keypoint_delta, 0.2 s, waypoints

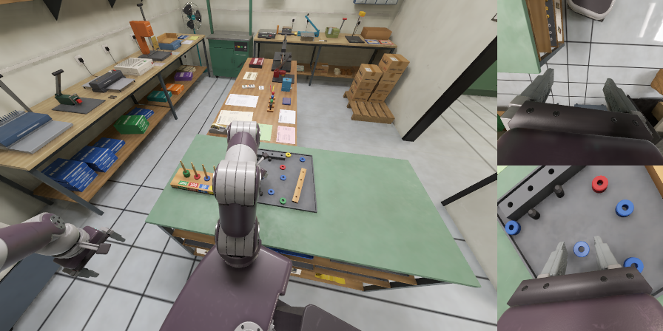R 73 747 570, 35 81 47, 79 0 -61, 52. L -453 590 119, 0 100 0, -32 0 -95, 94. Base. Head -65 50. Camera 802, 0 77 64, 100 0 0

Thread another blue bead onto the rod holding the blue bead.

R501515501503500497496500503 L500500500 B500500500
